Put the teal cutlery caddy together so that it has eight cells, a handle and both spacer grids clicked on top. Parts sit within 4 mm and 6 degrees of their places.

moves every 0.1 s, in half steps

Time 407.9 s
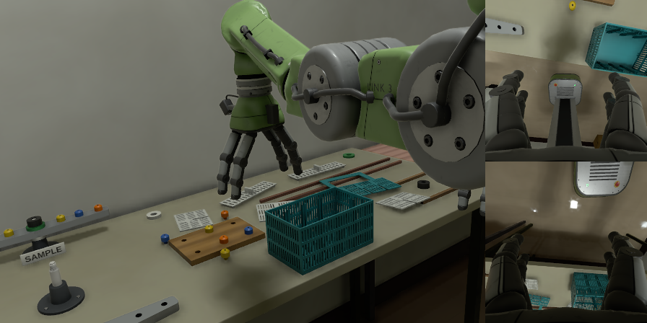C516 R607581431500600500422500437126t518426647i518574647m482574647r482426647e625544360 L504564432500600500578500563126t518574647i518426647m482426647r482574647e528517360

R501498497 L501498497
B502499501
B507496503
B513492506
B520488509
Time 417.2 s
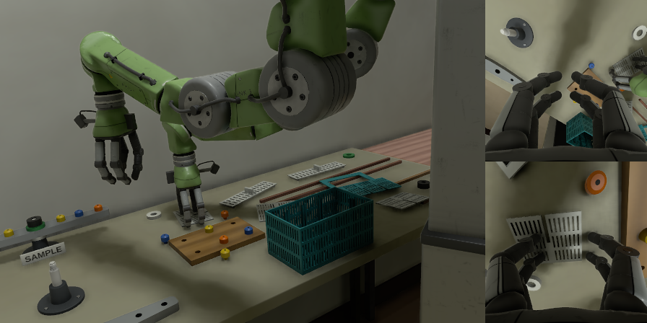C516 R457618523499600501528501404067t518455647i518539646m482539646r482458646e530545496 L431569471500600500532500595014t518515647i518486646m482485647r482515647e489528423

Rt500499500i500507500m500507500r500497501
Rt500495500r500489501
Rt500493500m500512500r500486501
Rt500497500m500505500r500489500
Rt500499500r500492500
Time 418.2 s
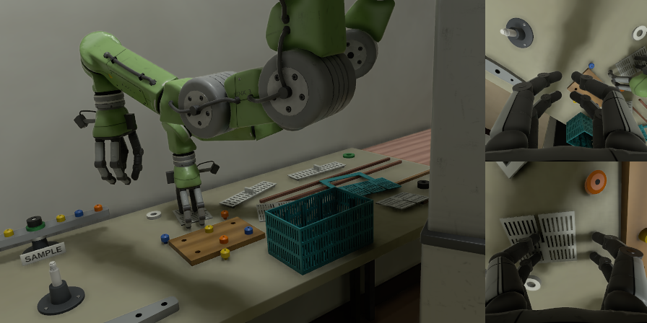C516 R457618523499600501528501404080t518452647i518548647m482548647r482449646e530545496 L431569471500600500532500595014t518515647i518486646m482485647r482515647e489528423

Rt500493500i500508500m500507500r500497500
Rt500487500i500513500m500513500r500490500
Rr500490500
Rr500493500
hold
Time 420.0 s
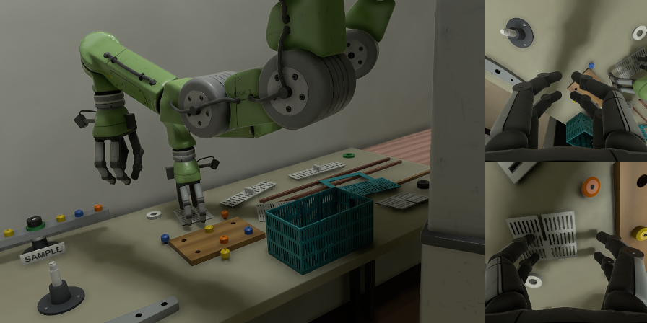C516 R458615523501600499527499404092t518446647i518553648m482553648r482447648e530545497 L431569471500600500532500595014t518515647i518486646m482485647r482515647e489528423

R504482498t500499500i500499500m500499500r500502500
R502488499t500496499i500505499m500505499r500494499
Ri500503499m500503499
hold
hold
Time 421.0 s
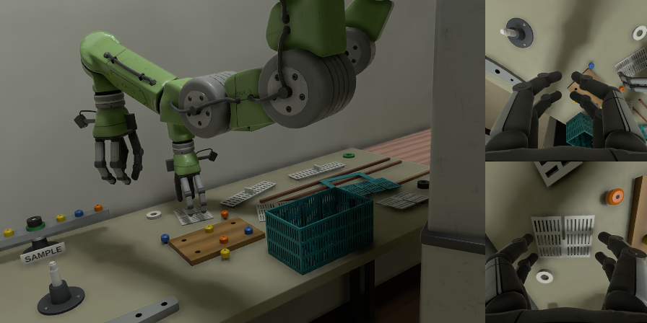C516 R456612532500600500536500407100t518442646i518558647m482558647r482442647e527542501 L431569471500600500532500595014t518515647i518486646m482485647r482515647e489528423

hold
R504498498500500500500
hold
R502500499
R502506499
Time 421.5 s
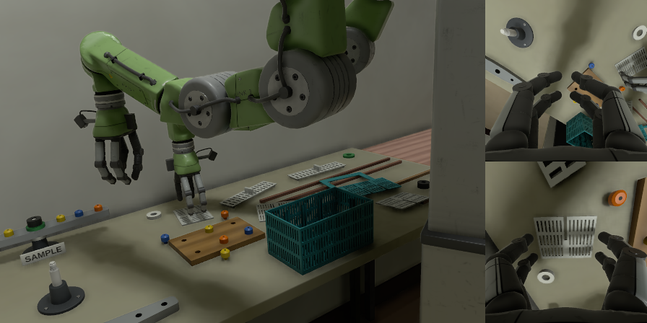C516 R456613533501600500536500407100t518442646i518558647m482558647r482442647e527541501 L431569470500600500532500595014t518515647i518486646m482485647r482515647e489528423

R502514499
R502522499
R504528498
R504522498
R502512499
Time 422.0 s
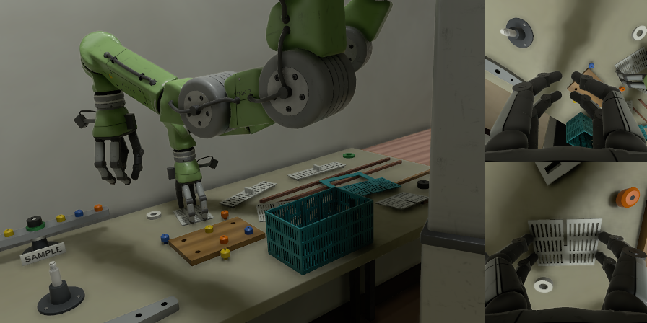C516 R457618533501600500536500407100t518442646i518558647m482558647r482442647e526542502 L431569471500600500532500595014t518515647i518486646m482485647r482515647e489528423

R502504499
hold
hold
Rt500506500i500497500m500497500r500503500
Rt500508500i500495500m500492500r500508500
Rm500495500r500510500
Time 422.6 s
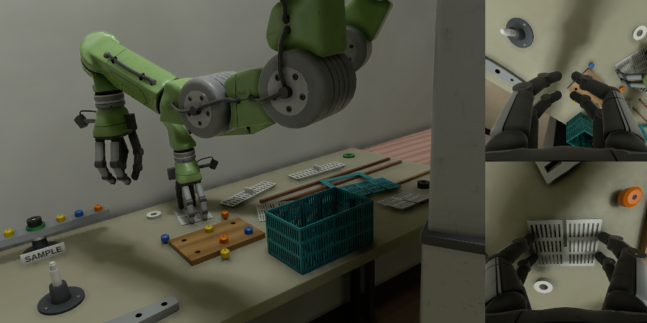C516 R456619533500600500536500407097t518444646i518557647m482557647r482442647e526542502 L431569471500600500532500595014t518515647i518486646m482485647r482515647e489528423

Rt500502500i500495500m500495500r500505500
Rt500496500i500494500m500494500r500500501
Rt500496500i500498500m500498500r500502500
Rt500501501i500493501m500493501r500509501
Rt500507501i500489501m500489501r500516500
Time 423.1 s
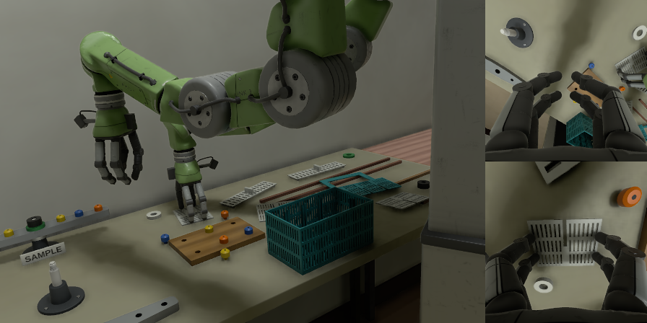C516 R456619533500600500536500407091t518445646i518552646m482552646r482445646e526542502 L431569470500600500532500595014t518515647i518486646m482485647r482515647e489528423

Rt500510501i500485501m500485501r500519500
Ri500485500
Rm500485500
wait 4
Re497476503
hold
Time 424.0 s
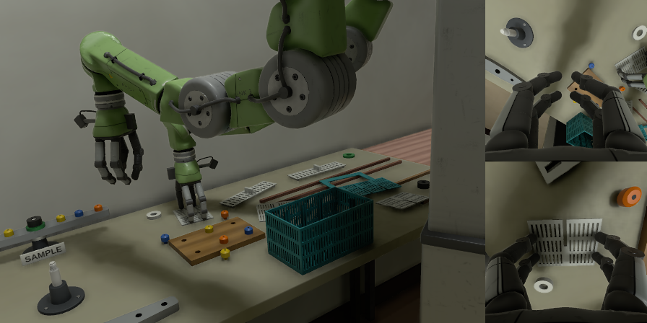C516 R456619533501600500536500407089t518448647i518552647m482552647r482446646e526541502 L431569470500600500532500595014t518515647i518486646m482485647r482515647e489528423

hold
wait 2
R504500498 L504500500499502503500
R504498498 L506500504497506508500
L514502511491514519500
R502492499 L524506516484520529500
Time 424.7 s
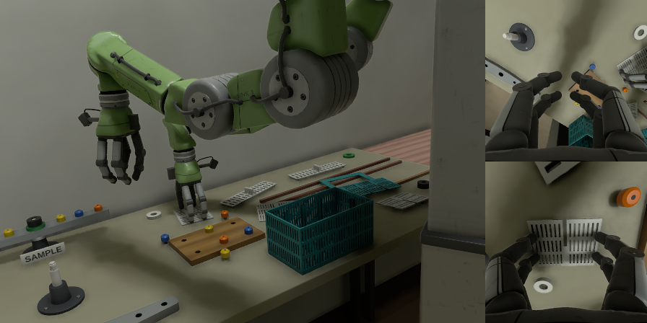C516 R456619533501600500536500407089t518448647i518552647m482552647r482446646e526541502 L431569471496600498535503594014t518515647i518486646m482485647r482515647e492529424

R502480499 L532508519479526537500
R502464499 L535508520478530540500
R502438499 L538508518476532541500
R502414499 L540508515476532541500
R498398496 L541508513477532543500
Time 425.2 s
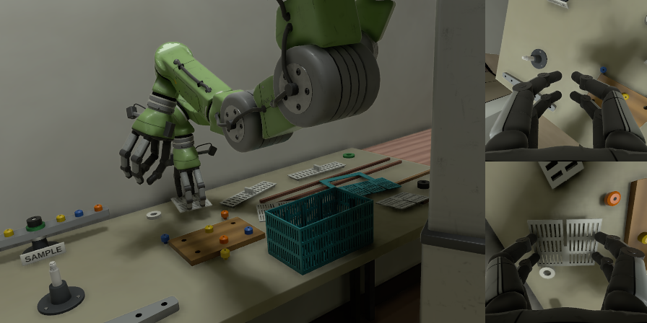C516 R457606533500600500536500407089t518448647i518552647m482552647r482446646e527540501 L440572476456589485552539576014t518515647i518486646m482485647r482515647e506536422

R492396492500504500500 L541506508477532543500
R474394476500512500500 L540504507478532540500
R501498497500500500500 L501498497500500500500
L484498494
hold
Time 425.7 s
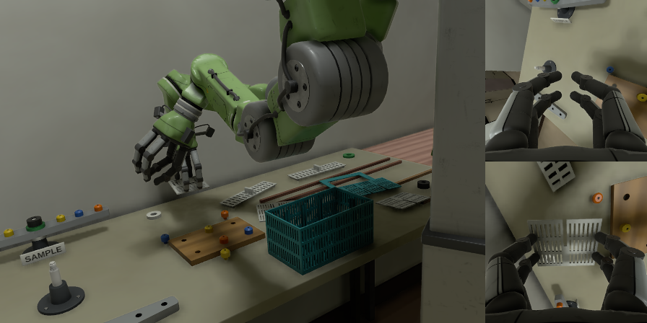C516 R456595531500600500534500406089t518448647i518552647m482552647r482446646e527538501 L444571477439578484552554566014t518515647i518486646m482485647r482515647e511539419

hold
hold
hold
R504498498
hold
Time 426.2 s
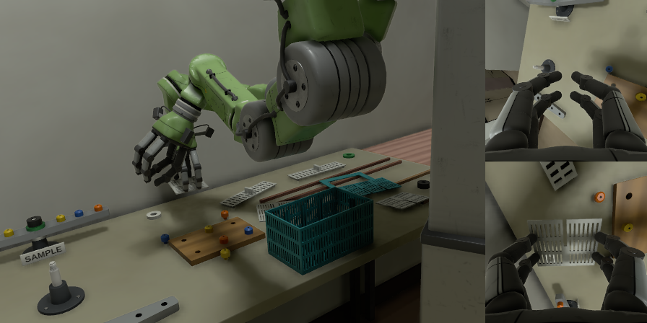C516 R456595532500600500535500406089t518448647i518552647m482552647r482446646e527538501 L444572477441579484553553566014t518515647i518486646m482485647r482515647e511539418

hold
hold
hold
hold
hold
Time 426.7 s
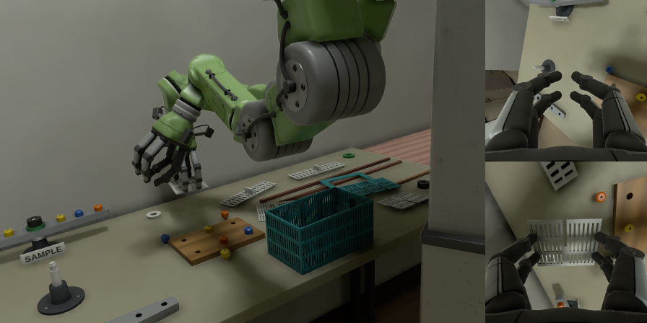C516 R456596532500600500535500406089t518448647i518552647m482552647r482446646e527538501 L443572477441579484553553566014t518515647i518486646m482485647r482515647e511539419

hold
R494490492500502500500 L504498498499502503500
R482478484500506500500 L505500498497506508500
R460450463500514500500 L510502493491514519500
R501498497500500500500 L501498497500500500500
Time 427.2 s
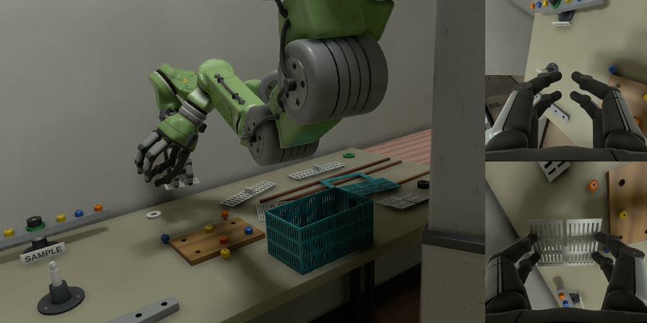C516 R450589528499600500529501404089t518448647i518552647m482552647r482446646e523535500 L445573477434574484552560561014t518515647i518486646m482485647r482515647e513540416

hold
hold
hold
hold
hold
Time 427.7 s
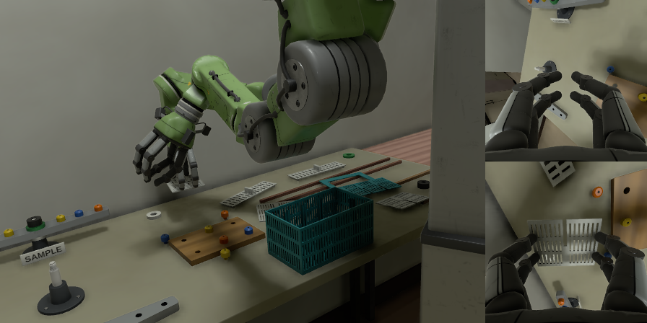C516 R454594531500600500533500406089t518448647i518552647m482552647r482446646e525537501 L444572477439577484553555565014t518515647i518486646m482485647r482515647e512539418

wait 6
R502498499
hold
hold
hold
R494490492500502500500 L504500498499502503500
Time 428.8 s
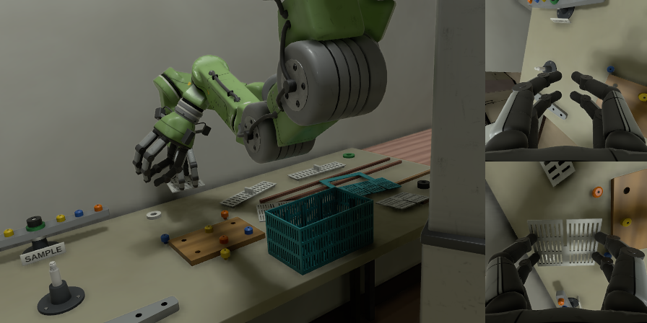C516 R454594531500600500533500406089t518448647i518552647m482552647r482446646e525537501 L444572477439577484553555565014t518515647i518486646m482485647r482515647e512539418

R483478481500506500500 L505500498497506508500
R461450460500514500500 L512502493491514519500
R501498497500500500500 L501498497500500500500
hold
R521522513
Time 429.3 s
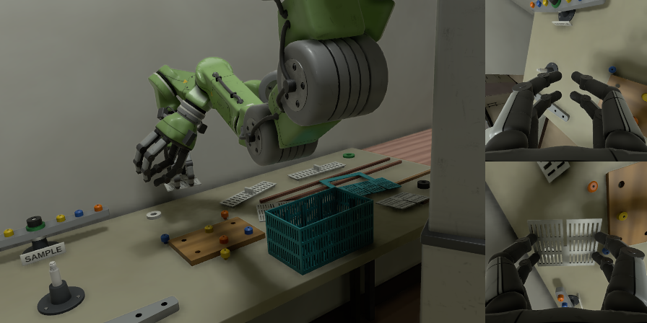C516 R452592528500600500531500405089t518448647i518552647m482552647r482446646e524536500 L444572477437576485553557563014t518515647i518486646m482485647r482515647e513540417

hold
hold
hold
hold
hold
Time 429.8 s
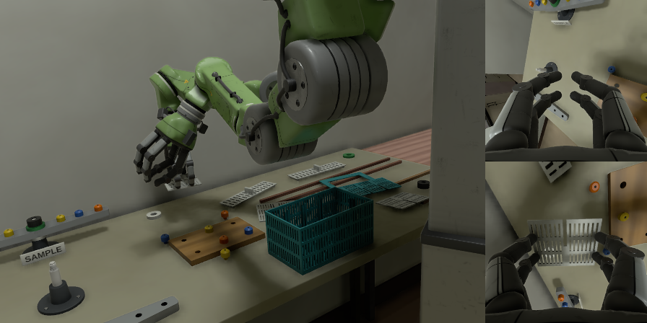C516 R452592529500600500531500405089t518448647i518552647m482552647r482446646e524536500 L444572477437576484553557563014t518515647i518486646m482485647r482515647e513540417

hold
hold
hold
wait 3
R492490497500502500500 L502500499499502503500
R480478494500506500500 L503500501497506508500
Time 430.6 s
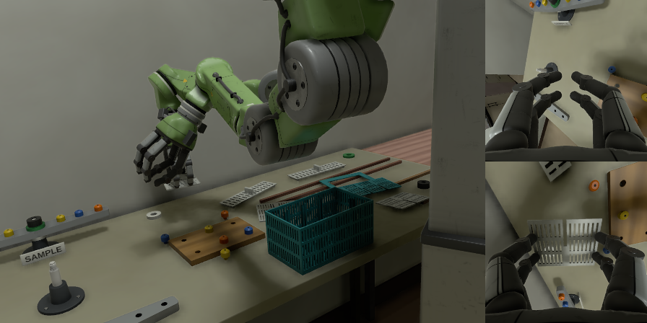C516 R451590529500600500530500405089t518448647i518552647m482552647r482446646e523535500 L444572477436575484553558562014t518515647i518486646m482485647r482515647e513540417

R451450482500516500500 L503500503495510513500
R502498499500500500500 L501498497500500500500
L500498496
hold
hold
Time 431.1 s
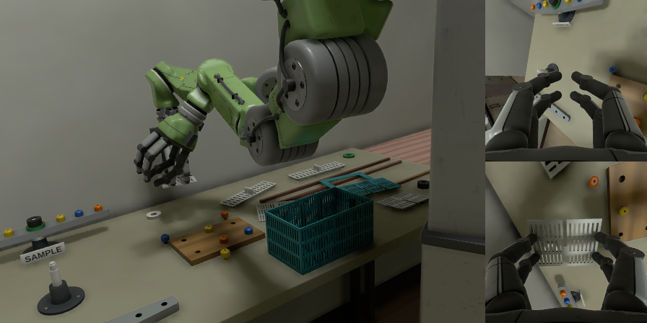C516 R450590529500600500529500404089t518448647i518552647m482552647r482446646e522534501 L444572477435574485552559561014t518515647i518486646m482485647r482515647e513540416

hold
hold
hold
hold
hold
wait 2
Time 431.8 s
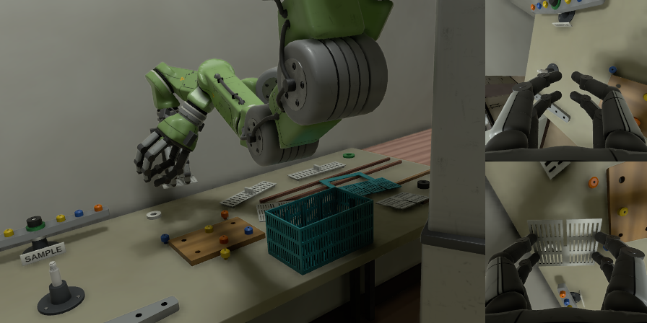C516 R450590529500600500529500404089t518448647i518552647m482552647r482446646e522534501 L444572477435574485552559561014t518515647i518486646m482485647r482515647e513540416

hold
hold
R494492496500502500500 L502500499499502503500
R481480491500506500500 L503500501497506508500
R455456482500514500500 L503500501496508511500
R502498499500500500500 L501498497500500500500
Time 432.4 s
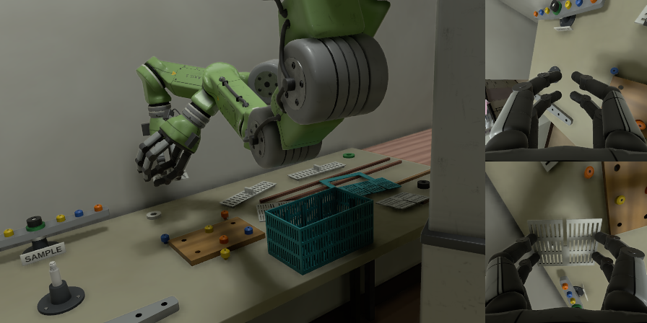C516 R444584527500600500524500403089t518448647i518552647m482552647r482446646e517530501 L444572478431571486552563558014t518515647i518486646m482485647r482515647e514541415

hold
hold
hold
hold
L502500499
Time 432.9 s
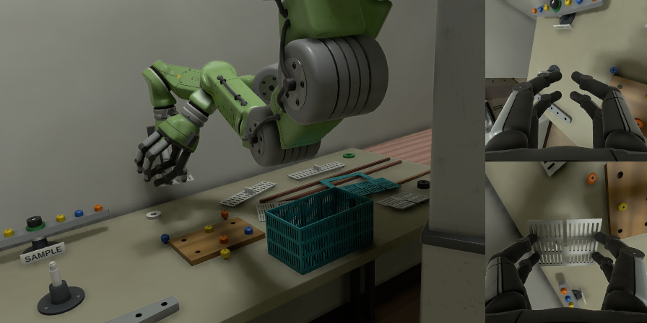C516 R448588528500600500527499404089t518448647i518552647m482552647r482446646e520532501 L444572478433572485552561560014t518515647i518486646m482485647r482515647e514541416

hold
hold
hold
hold
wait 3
R494490496500502500500 L502498499499502503500
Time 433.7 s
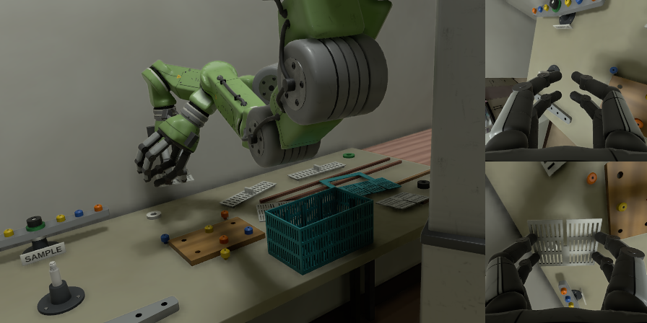C516 R448588528500600500527499404089t518448647i518552647m482552647r482446646e520532501 L444572478433572485552561560014t518515647i518486646m482485647r482515647e514541416

R481480491500506500500 L502500499497506508500
R502498499500500500500 L502498499500500500500
L501498497
hold
hold
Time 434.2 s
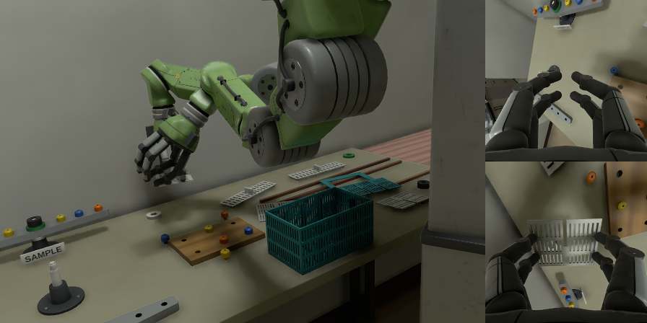C516 R448588528501600499527499404089t518448647i518552647m482552647r482446646e519532501 L444572478432572485552561559014t518515647i518486646m482485647r482515647e514541416

hold
hold
hold
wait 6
R494490496500502500500 L502500499499502503500
R483478492500506500500 L503500501497506508500
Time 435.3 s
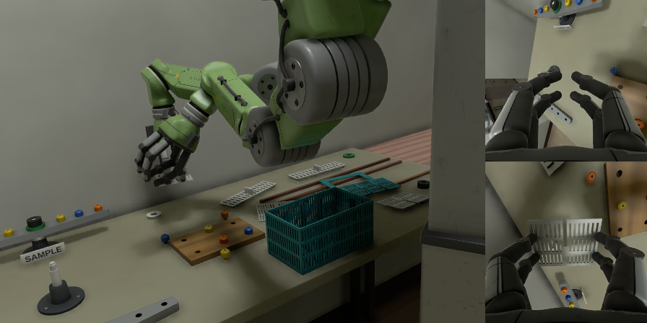C516 R447587528501600499526499404089t518448647i518552647m482552647r482446646e519531501 L444572478432572485552562559014t518515647i518486646m482485647r482515647e514541416

R502498499500500500500 L502498499500500500500
hold
L501498497
hold
hold
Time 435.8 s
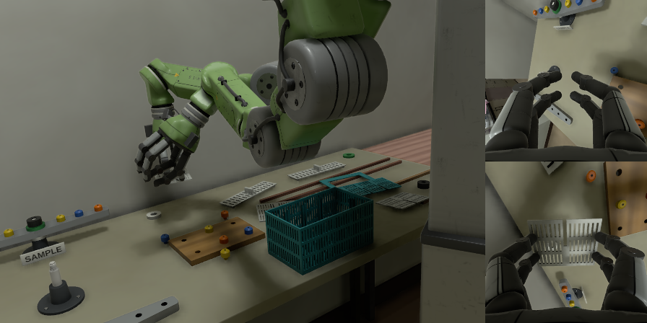C516 R447587528501600499526499404089t518448647i518552647m482552647r482446646e519531501 L444572478432572485552562559014t518515647i518486646m482485647r482515647e514541416

hold
hold
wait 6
R497490493500502500500 L504498498499502503500
R486478484500504500500 L505500498497504508500
R502498499500500500500 L502498499500500500500
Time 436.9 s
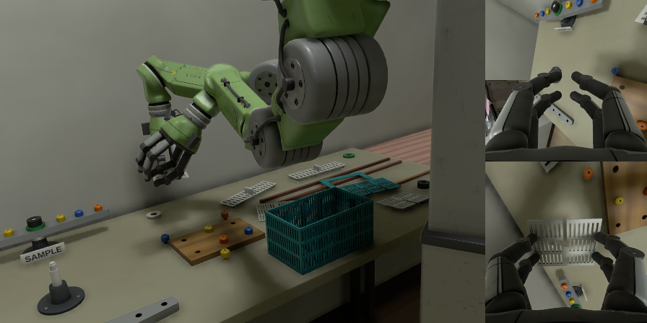C516 R446585527501600499525499403089t518448647i518552647m482552647r482446646e518530501 L444572478430570485551564557014t518515647i518486646m482485647r482515647e514541415

hold
hold
hold
hold
hold
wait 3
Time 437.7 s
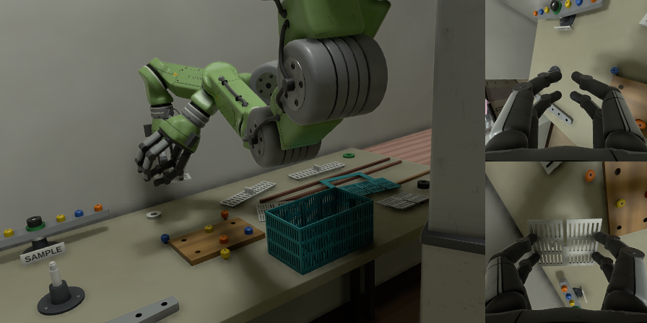C516 R447587528501600499526499403089t518448647i518552647m482552647r482446646e518531501 L444572478431571485552562558014t518515647i518486646m482485647r482515647e514541416

hold
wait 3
R497490493500502500500 L503500497499502503500
R502498499500500500500 L502498499500500500500
L502498499
hold
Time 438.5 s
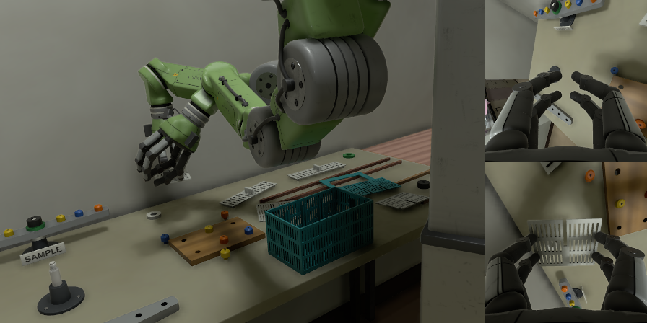C516 R447587528501600499526499403089t518448647i518552647m482552647r482446646e518531501 L444572478431571485552562558014t518515647i518486646m482485647r482515647e514541416

hold
hold
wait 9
R497490493500502500500 L501500497499502503500
R502498499500500500500 L502498499500500500500
hold
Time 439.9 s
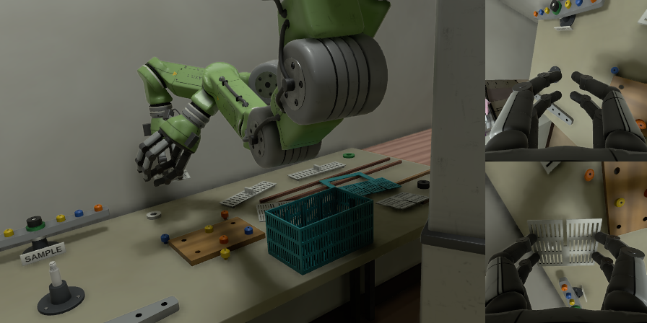C516 R447587528501600499526499403089t518448647i518552647m482552647r482446646e518530501 L444572478431571485552562558014t518515647i518486646m482485647r482515647e514541416

L502498499
hold
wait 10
R497490493500502500500 L504498498499502503500
R502498499500500500500 L502498499500500500500
hold
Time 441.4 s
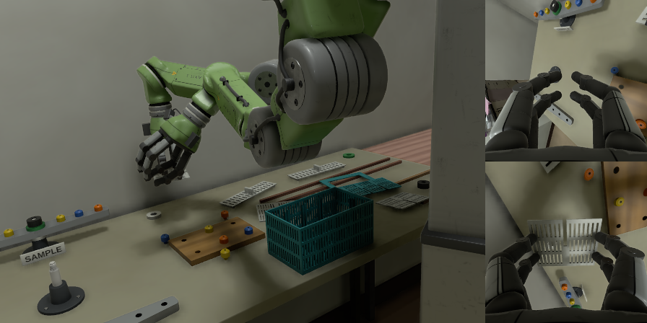C516 R446586527501600499525499403089t518448647i518552647m482552647r482446646e518530501 L444572478431571485552563558014t518515647i518486646m482485647r482515647e514541416

hold
hold
hold
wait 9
R497490493500502500500 L503500497499502503500
R502498499500500500500 L502498499500500500500
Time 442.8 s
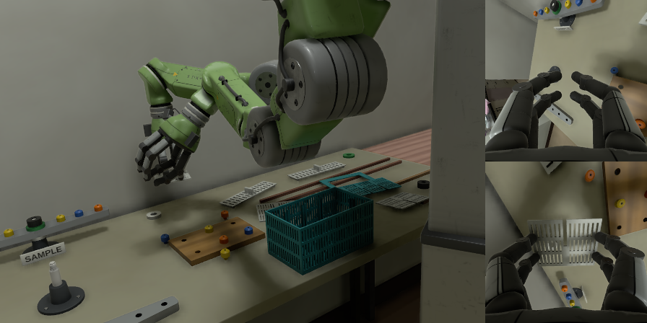C516 R446586527501600499525499403089t518448647i518552647m482552647r482446646e518530501 L444572478431571485552563558014t518515647i518486646m482485647r482515647e514541416

L502498499
hold
hold
hold
L501498497
R503490497 L497498493
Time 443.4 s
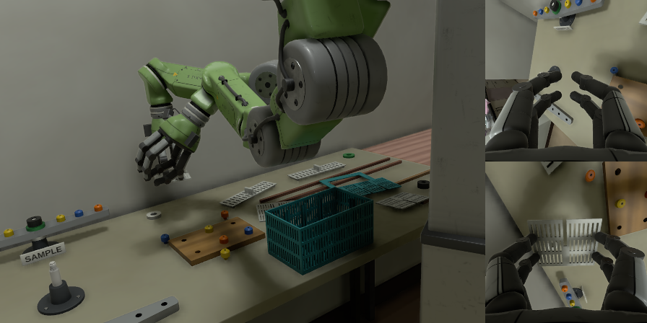C516 R446587528501600499526499403089t518448647i518552647m482552647r482446646e518531501 L444572478432571485552562558014t518515647i518486646m482485647r482515647e514541416

R503476497 L493500484501502502500
R502448499 L486500469499506507500
R502426499 L487502460496512515500
R503418497 L498502466491522524500
R503428497 L511504480489530531500
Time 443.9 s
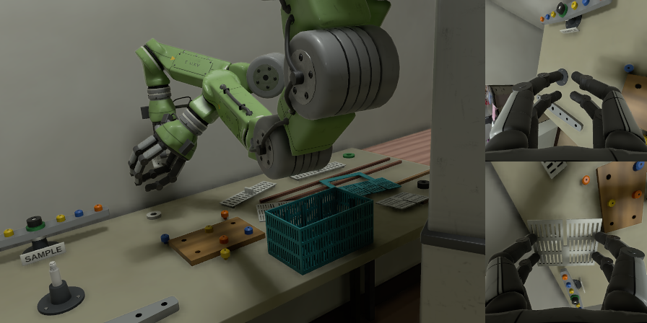C516 R447573528501600499526499403089t518448647i518552647m482552647r482446646e517526502 L441572471424564490551569551014t518515647i518486646m482485647r482515647e517544406

R503452497500502500500 L522504490487534536500
R503476492500506500500 L527504497488534538500
R504494474499516498500 L530502498487536536500
R502498455500526500500 L530502498487536536500
R505500437502538499500 L532500499487536536500
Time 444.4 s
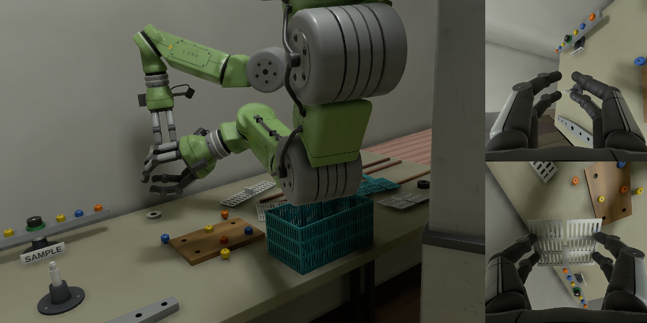C516 R447566523501600499515499401089t518448647i518552647m482552647r482446646e517524499 L447572471407536511538588528014t518515647i518486646m482485647r482515647e523547388

R507498425500544500500 L536500502489536535500
R507498421500548500500e509512466 L543498508489538535500
R508498422500548500500e513502464 L548498516487538534500e500500470
R508500422500548500500e513500464 L553496521487538534500e496502460
R508500424500548500500e510502467 L553496522488536532500
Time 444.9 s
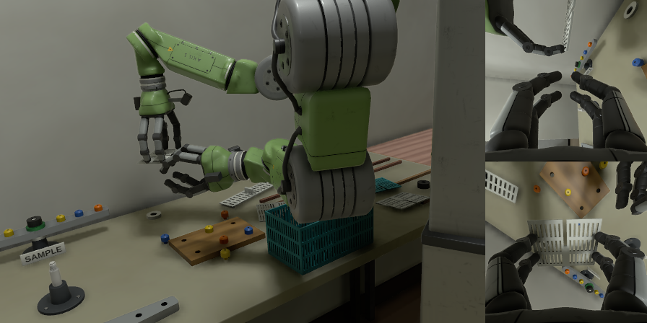C516 R448566502500600500472500404089t518448647i518552647m482552647r482446646e521526490 L458571474409510540514599508014t518515647i518486646m482485647r482515647e522547375

R506500430500544500500e509500470 L545496518489530525500e496504482
R507498440500538500500e507498475 L532494512491522519500
R507500460498526501500e504500485 L520498506494512511500
R504498479498514501500e499500494 L510500502498506505500
Re497500499
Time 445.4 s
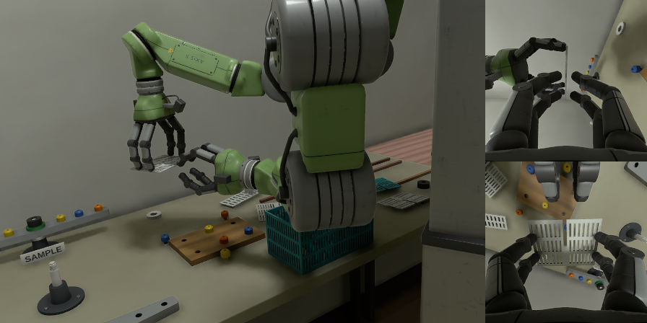C516 R449566489500600500446500416089t518448647i518552647m482552647r482446646e522527484 L466570478417500555500600500014t518515647i518486646m482485647r482515647e521547370

hold
hold
hold
L499498503
L494498507500498500500
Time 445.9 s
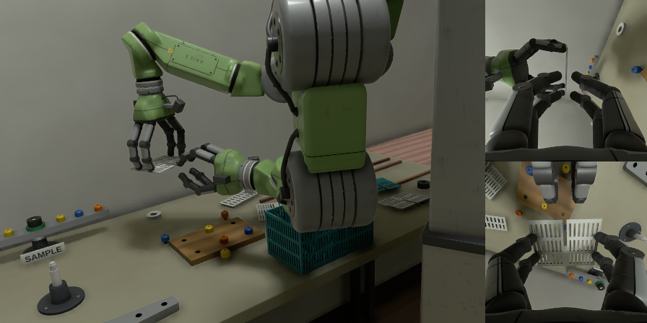C516 R449566489500600499445500416089t518448647i518552647m482552647r482446646e522527484 L465570478417500555500600500014t518515647i518486646m482485647r482515647e522547370

L484498514
L474498520
L467498525
L468498523t500497500i500502500m500503500r500497500
L479498516t500495500i500505500m500505500r500495500
